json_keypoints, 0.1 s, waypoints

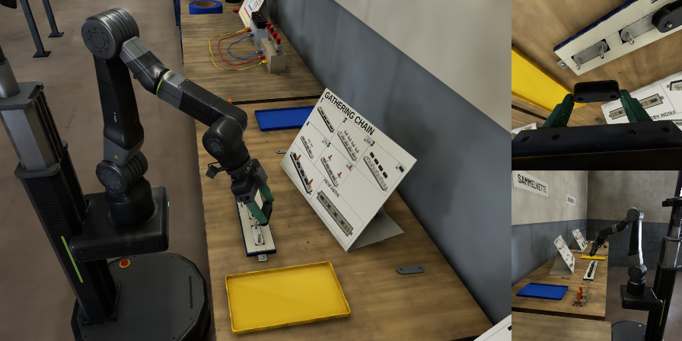R 457 -302 112, 44 -21 -87, 42 91 -1, 73. Base. Camera 301 -1015 793, 14 78 -61, 98 -17 0
{"arm": {"points": [404.0, -276.8, 217.0, 437.3, -344.2, 112.5, 476.2, -259.5, 111.8]}, "base": [0.0, 0.0, 0.000]}

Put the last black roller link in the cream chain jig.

{"arm": {"points": [399.8, -268.5, 215.8, 440.2, -328.0, 111.1, 468.4, -249.4, 110.6]}, "base": [0.1, 0.1, 0.000]}
